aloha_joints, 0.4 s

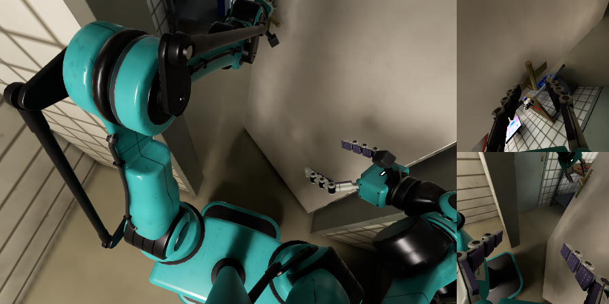R joints 41 -31 117 55 97 90, 300 -139 1106, 45 68 -58, 81 -58 -7, 116. L joints -5 21 125 -1 35 69, 732 118 1099, 82 -6 -57, -50 41 -76, 54. Torso joints 156. Camera 27 18 1638, 37 12 -92, 31 -95 0
[-0.088, 0.365, 2.178, -0.013, 0.610, 1.204, 0.46, 0.719, -0.549, 2.050, 0.953, 1.685, 1.572, 1.00, 0.156]

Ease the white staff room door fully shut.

[-0.088, 0.569, 2.207, 0.000, 0.610, 1.188, 0.46, 0.720, -0.550, 2.049, 0.954, 1.686, 1.571, 1.00, 0.156]
